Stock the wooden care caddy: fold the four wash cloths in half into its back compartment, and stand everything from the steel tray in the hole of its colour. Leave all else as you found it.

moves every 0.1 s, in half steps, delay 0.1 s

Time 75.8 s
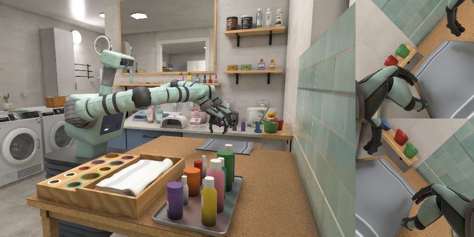C508 R546556533500600500592500462046t513510604i518569605m503569605e460515500 L563557573500600500408500539045t512490605i518432605m504431605e494504639

hold
hold
hold
hold
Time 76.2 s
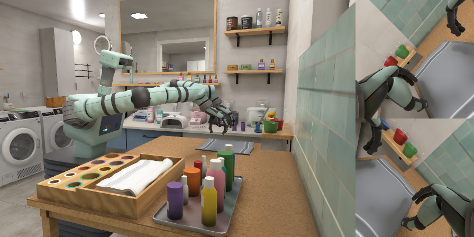C508 R546556532500600500592500462046t513510604i518569605m503569605e461515500 L563557573500600500408500538045t512490605i518432605m504431605e494504639

hold
hold
hold
R500502498 L500502498
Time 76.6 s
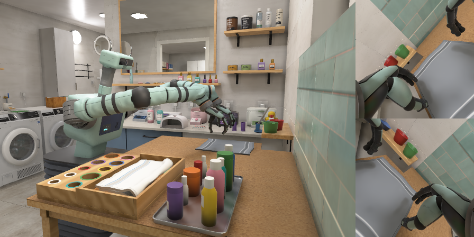C508 R546556532500600500592500462046t513510604i518569605m503569605e460515500 L563556573500600500408500539045t512490605i518432605m504431605e493504639

R502508496 L504508498
R506514494 L508514495
R511520493 L511518493
R513526489 L515524491
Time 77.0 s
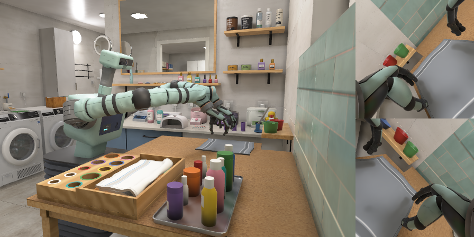C508 R548559532500600500592500462046t513510604i518569605m503569605e461518502 L565559572500600500408500539045t512490605i518432605m504431605e495506637

R515530489 L517530491
R513534491 L513534493500498498500
R509536493 L508536495
R502534496 L504536496
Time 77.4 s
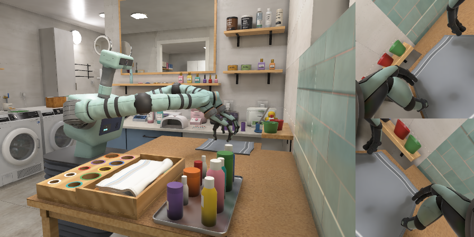C508 R552567530500600500592500462046t513510604i518569605m503569605e462523505 L568567571500600500407500538045t512490605i518432605m504431605e497511634

R498534498 L500532498
R496528498 L498528500
R494522498 L496520500
R494514500 L496514498
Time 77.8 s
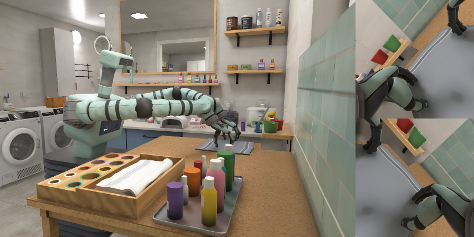C508 R553575529500600500592500462046t513510604i518569605m503569605e463527505 L569575571500600500407500538045t512490605i518432605m504431605e498515633

R494508500 L496508498
hold
R496504500
Rt500499501i500499500m500499500 Lt501501500
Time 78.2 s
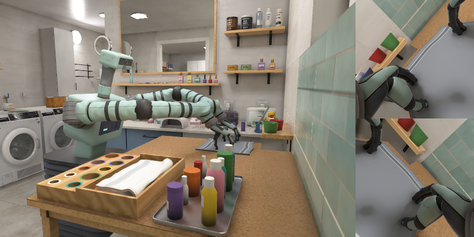C508 R552576529501600500592499462046t513511604i518569605m503570605e463528505 L569576570501600500407501538046t512489604i518431605m503431605e498515633

Lm500500501
Rt500502500i500497500m500497500 Lt501498500i500503500m500502501
Rt500505500m500498500 Lt501495500m500501500
R496504498500500500500t501515498i500491499m500495499 Lt501486498i500508499m500504499
Rt502526494i500483497m500491498 L496502500500500500500t502475495i500515498m500508499
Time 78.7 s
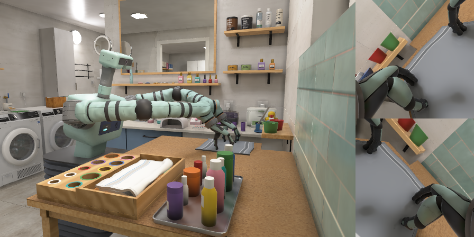C508 R552576529501600500592499462043t512513605i517567605m503569605e463528505 L569576570501600500407501538041t512487604i518433605m503432605e498515633

Rt503535488i500477495m501487497 Lt503466489i500522495m500512498
R498502498500500498500t503529489i500480495m501487498 Lt503472490i499520495m500512498
R496500500t501513495i500489497 L496500500500500500500t501487495i499512496m500509498
Rt500502501i499495500m500496501 Lt500498500i500506499m500504500
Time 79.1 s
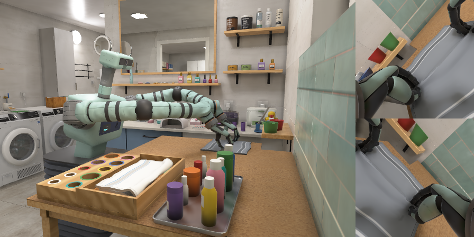C508 R553577529502600500592498462005t514537599i518553603m504556603e463528504 L569577570501600500407501538005t514463599i517447603m503444603e498515633

Rt500498502i499497500 Lt500502502i500504500m500502501
Rt499496503i500498501m499500501 Lt500505503i500502501m500500502
Rt500495502i500499500 L498500500t500505502m500500501
Rt499491503i500502501m500502501 Lt499508503i500499501m500498501
Rt499487503i500505501m500504501 Lt499512503i500495501m500496501
